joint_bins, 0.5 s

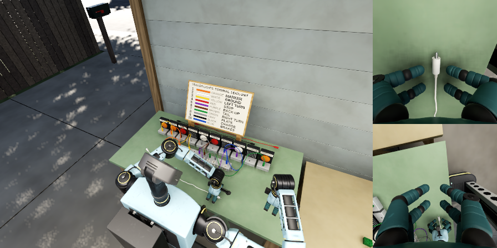R joints 121 100 -99 123 -83 110 35, 327 -422 195, 0 0 -100, -98 18 0, 19, tips 19 -18 131, 19 18 131, -19 18 131, -19 -18 131. L joints 96 -11 -113 83 -81 70 -91, 358 -112 -1, 1 7 -100, -100 4 0, 33, tips 19 25 109, 19 -24 109, -19 -24 109, -19 24 109. Torso joints 632. Base. Camera -218 -344 1154, 63 41 -66, 48 -87 -9

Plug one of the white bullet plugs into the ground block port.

128 128 128 128 128 128 128 43 128 128 128 128 128 128 128 128 128 128 128 128 144 135 145 136 139 144 127 74 128 126 129 128 128 128 128 128 128 128 128 128 128 128 128 128
